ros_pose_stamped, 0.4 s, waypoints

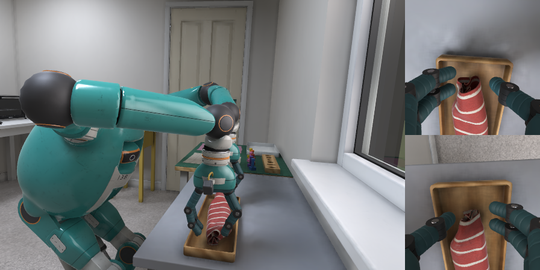R 512 -354 53, 0 0 -100, -100 -3 0, 40, tips 0 -29 145, 12 28 147, -12 28 147. L 507 -93 55, -1 0 -100, 100 3 -1, 40, tips 0 29 145, 12 -27 147, -12 -28 147. Base. Camera 581 -887 335, -18 97 -14, 98 19 5
right_pose: {position: {x: 0.5119, y: -0.3544, z: 0.0527}, orientation: {x: 0.716, y: -0.698, z: 0.000, w: 0.001}}
right_gripper: {position: 0.0403}
right_thumb: {thumb_x: 0.0000, thumb_y: -0.0294, thumb_z: 0.1455}
right_index: {index_x: 0.0115, index_y: 0.0278, index_z: 0.1466}
right_middle: {middle_x: -0.0115, middle_y: 0.0280, middle_z: 0.1465}
left_pose: {position: {x: 0.5066, y: -0.0932, z: 0.0553}, orientation: {x: -0.696, y: -0.719, z: 0.002, w: 0.004}}
left_gripper: {position: 0.0399}
left_thumb: {thumb_x: 0.0000, thumb_y: 0.0292, thumb_z: 0.1454}
left_index: {index_x: 0.0115, index_y: -0.0274, index_z: 0.1467}
left_middle: {middle_x: -0.0115, middle_y: -0.0281, middle_z: 0.1467}
base: {forward: 0.0000, left: 0.0000, turn_left: 0.000}

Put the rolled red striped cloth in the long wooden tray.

right_pose: {position: {x: 0.5124, y: -0.3792, z: 0.1161}, orientation: {x: 0.716, y: -0.698, z: 0.000, w: 0.001}}
right_gripper: {position: 0.0414}
right_thumb: {thumb_x: 0.0000, thumb_y: -0.0298, thumb_z: 0.1461}
right_index: {index_x: 0.0115, index_y: 0.0285, index_z: 0.1468}
right_middle: {middle_x: -0.0115, middle_y: 0.0281, middle_z: 0.1465}
left_pose: {position: {x: 0.5054, y: -0.0678, z: 0.1183}, orientation: {x: -0.696, y: -0.718, z: 0.002, w: 0.005}}
left_thumb: {thumb_x: 0.0000, thumb_y: 0.0293, thumb_z: 0.1453}
left_index: {index_x: 0.0115, index_y: -0.0278, index_z: 0.1468}
left_middle: {middle_x: -0.0115, middle_y: -0.0283, middle_z: 0.1460}
base: {forward: 0.0000, left: 0.0001, turn_left: 0.000}
